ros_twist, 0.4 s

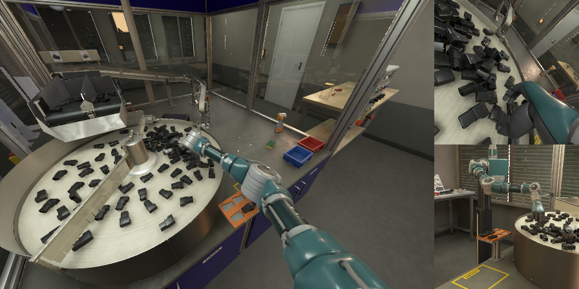R 749 -88 984, -1 0 -100, 87 -49 -1, 46, tips 15 16 125, 24 78 125, 6 77 125, -10 41 66, -21 39 60. Base. Camera 140 -24 1537, 78 -20 -60, -25 -97 0

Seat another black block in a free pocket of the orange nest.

twist: {linear: {x: -0.001, y: 0.003, z: -0.012}, angular: {x: 0.00, y: 0.00, z: 0.00}}
gripper: {position: 0.046}
thumb: {thumb_x: 0.000, thumb_y: 0.000, thumb_z: 0.000}
index: {index_x: 0.000, index_y: 0.000, index_z: 0.000}
middle: {middle_x: 0.000, middle_y: 0.000, middle_z: 0.000}
ring: {ring_x: 0.000, ring_y: 0.000, ring_z: 0.000}
little: {little_x: 0.000, little_y: 0.000, little_z: 0.000}
cmd_vel: {linear: {x: 0.000, y: 0.000}, angular: {z: 0.000}}
